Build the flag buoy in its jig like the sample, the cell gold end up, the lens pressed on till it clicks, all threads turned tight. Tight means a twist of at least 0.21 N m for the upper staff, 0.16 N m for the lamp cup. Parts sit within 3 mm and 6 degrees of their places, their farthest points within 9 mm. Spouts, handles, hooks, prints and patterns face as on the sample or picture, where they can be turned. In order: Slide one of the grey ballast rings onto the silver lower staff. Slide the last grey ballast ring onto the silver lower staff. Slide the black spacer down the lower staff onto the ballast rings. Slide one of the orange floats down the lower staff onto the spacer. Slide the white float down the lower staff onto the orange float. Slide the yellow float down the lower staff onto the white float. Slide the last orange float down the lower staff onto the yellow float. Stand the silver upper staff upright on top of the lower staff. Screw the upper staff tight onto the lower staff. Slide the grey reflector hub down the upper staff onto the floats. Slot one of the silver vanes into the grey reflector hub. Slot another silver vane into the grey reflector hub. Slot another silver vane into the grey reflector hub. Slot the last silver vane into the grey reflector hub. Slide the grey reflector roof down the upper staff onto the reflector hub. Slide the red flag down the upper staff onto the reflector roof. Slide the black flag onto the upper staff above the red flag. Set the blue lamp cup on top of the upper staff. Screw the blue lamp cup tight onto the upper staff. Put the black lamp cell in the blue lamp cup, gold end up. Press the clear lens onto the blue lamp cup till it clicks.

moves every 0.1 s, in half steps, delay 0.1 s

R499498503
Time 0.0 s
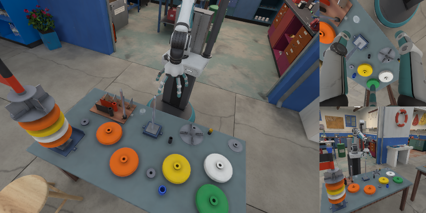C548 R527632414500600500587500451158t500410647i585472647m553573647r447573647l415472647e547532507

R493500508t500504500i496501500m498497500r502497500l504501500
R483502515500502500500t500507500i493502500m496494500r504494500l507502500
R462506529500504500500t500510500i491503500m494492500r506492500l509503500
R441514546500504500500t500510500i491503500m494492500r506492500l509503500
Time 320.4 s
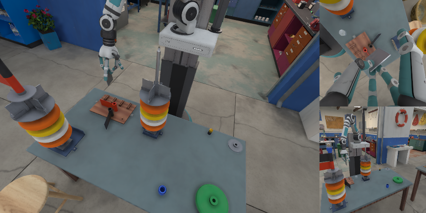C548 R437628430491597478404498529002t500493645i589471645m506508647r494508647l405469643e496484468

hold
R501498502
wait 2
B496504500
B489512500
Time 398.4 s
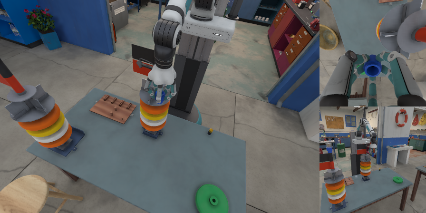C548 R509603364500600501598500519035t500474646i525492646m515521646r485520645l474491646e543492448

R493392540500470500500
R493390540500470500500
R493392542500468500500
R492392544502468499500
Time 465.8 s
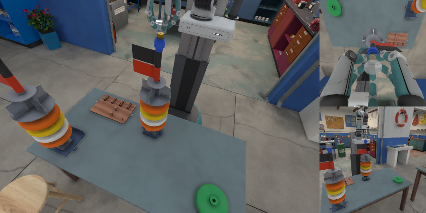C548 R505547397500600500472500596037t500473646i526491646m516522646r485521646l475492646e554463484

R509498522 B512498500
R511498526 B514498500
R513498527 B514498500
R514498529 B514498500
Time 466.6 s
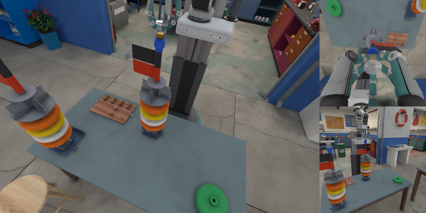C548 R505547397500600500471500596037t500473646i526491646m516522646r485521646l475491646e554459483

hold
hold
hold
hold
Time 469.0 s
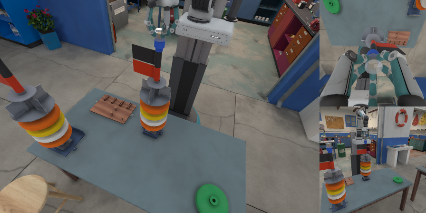C548 R505554397502600502472498596037t500474645i527491646m517523647r485521646l477492645e552460480

hold
R499504503498500501500
hold
hold
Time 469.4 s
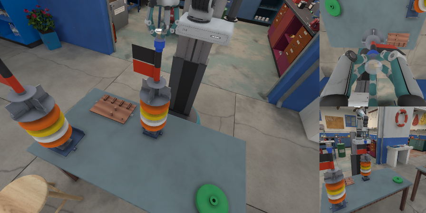C548 R505554397500600500472500596037t500474645i527491646m516523647r485521646l476492646e553460481

hold
hold
R499496503
R499488503t501514493i479510488m488477487r514484490l515509492
R498482501
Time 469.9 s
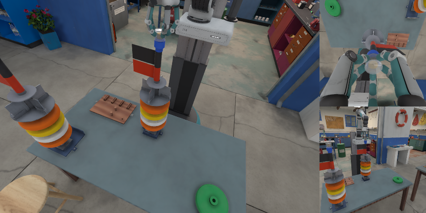C548 R505553397500600500472500596038t500474645i527491646m517523647r485521646l476492646e553460481

R499476503
R499474503
R500476504
R499480503
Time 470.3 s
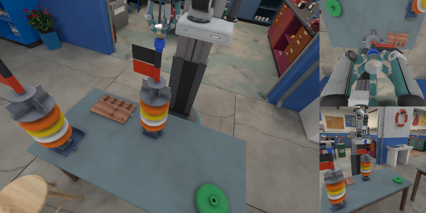C548 R505549396500600500472500596038t500474645i527491646m517523647r485522646l476492646e553459482

R499486503
R499490503
hold
hold
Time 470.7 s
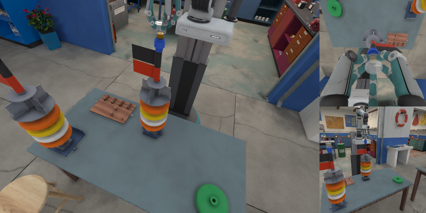C548 R505546396500600500472500596038t500474645i527491646m517523647r485522646l476492646e553459483

R500498504t501514494i479511488m487477486r514483489l514508493
hold
Rt501514494
Rt501514493
Rt501514493
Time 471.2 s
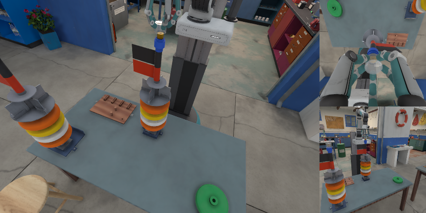C548 R505546396500600500472500596038t500474646i527491646m517523647r485522646l476492646e554459483

Rt501513493
Rt501513494
Rt501513494r515484489
R500500504t501513494l513508493
R502500506t501513494
R503500507t501513494
Rt501513494
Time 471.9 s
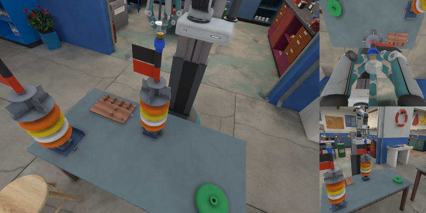C548 R505547397500600500472500596038t500474646i527491646m517523647r485522646l476492646e554459483

R500498504502500499500t501513494
Rt501513494i479512488
Rt501513494m487477485
Rt501513494
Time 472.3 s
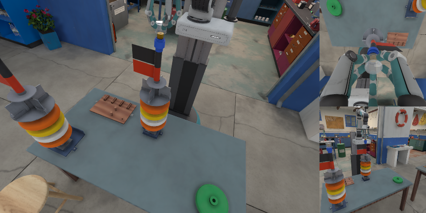C548 R505547397501600501472500596038t500474646i527492646m517523647r485522646l476492646e554459483

Rt501513494
Rt501513494
Rt501513494
Rt501513494l512508494
Rt501513494
R498504501502500499500t501513494
R497510499507500497500t501513494
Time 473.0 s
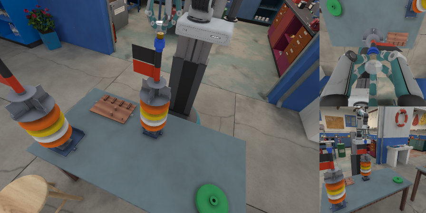C548 R505547397501600501472500596038t500474646i527492646m517523646r485522646l476492646e554459483

R497516497511500495500t501513494
R497518497512500493500t502513494
R497512497512500493500t502512494
R495506498512500493500t502512494
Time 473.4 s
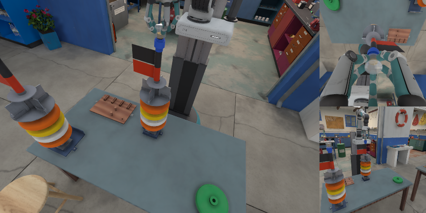C548 R505550396505600509471493596038t500474646i527492646m517523646r485522646l476492646e551461477

R498504501508500494500t502512494
R499506503t502512494m486477486
R500504504t502512494
R500502506500500500500t502512494
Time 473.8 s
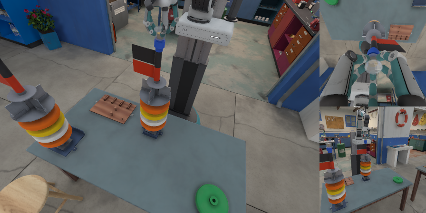C548 R505552396508599514471489595038t500474646i527492646m516523646r485522646l476492646e548463473

R502502506t502512494
R503502507498500501500t502512494
R504502509495500504500t502512494
R504500509490500506500t502512494l511508494
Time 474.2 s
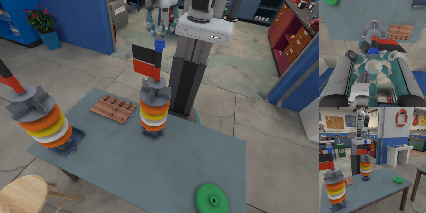C548 R505553396506599512471490595038t500474646i527492646m516523646r485522646l476492646e549462475

R504500509488500507500t502512494
R502500510487500505500t502512494
R501502508489500505500t502512494
R500502506491500504500t502512494
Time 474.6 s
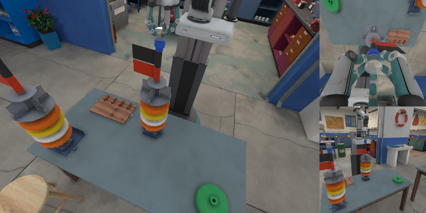C548 R505553397502600504472497596038t500474646i527492646m516523646r485522646l476492646e551461479

R502500504494500502500t502512495i479513488
R500502504t502512495
R499502503498500501500t502512494
Rt502512494m487476485
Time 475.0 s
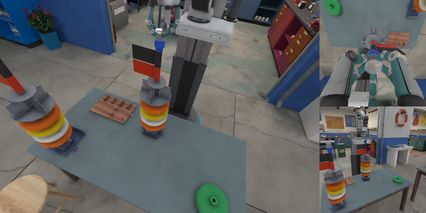C548 R505554397500600500472500596038t500474646i527492646m516523646r485522646l476492646e553460482

Rt502512494
Rt502512494
Rt502512494
Rt502512495
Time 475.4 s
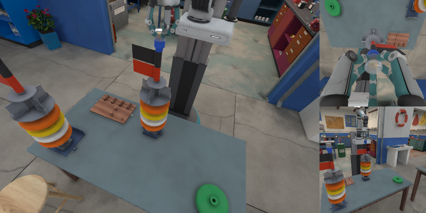C548 R505554397500600500472500596038t500474646i527492646m516523646r485522646l476492646e553460482

Rt502512495
Rt502512494r516484488
Rt502512494
R500502504t502517491i470515479m480468475r520478483l518511490
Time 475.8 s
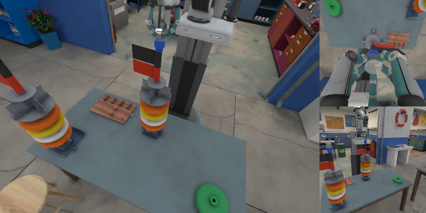C548 R505554397500600500472500596038t500474646i527492646m516523646r485522646l476492646e553460482

R500504504t502520489i466516475m478465470r522474479l522512486
R500508504t502521489m478466472l523512486
R499512503t502521489i468516478m481468476
R500518504t502521489i469515478r522474479
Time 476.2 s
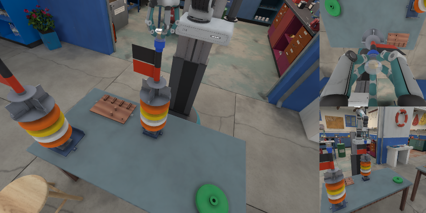C548 R505554397500600500472500596037t500475646i526492645m516523646r485521646l476492646e553460481

R500522504t502520489
R500526504502500499500t500523487i468510480m479471478r520472478l531510479
R500528504
R500530504
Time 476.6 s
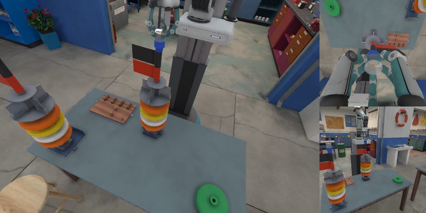C548 R505555397500600499471500596036t500474646i526491645m516523646r485521645l477492645e553460481

R500532504
hold
hold
hold
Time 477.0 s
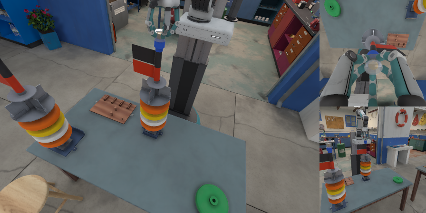C548 R505555397499600499471501596036t500474646i526491645m516523646r485520645l477492645e553460481

hold
hold
R500526504
R500518504
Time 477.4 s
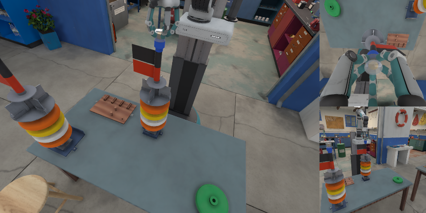C548 R505555397499600499471501596036t500474646i526491645m516523646r485520645l477492645e553460481

R500510504
R500502504
R500498504
R500496504
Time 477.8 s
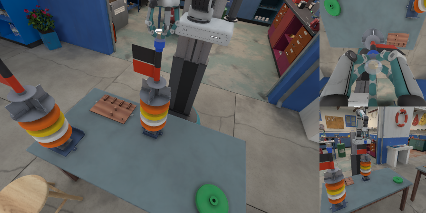C548 R505554397500600500471500596036t500474646i526491645m516523646r485520645l477492645e553460481

R500494504
hold
hold
hold
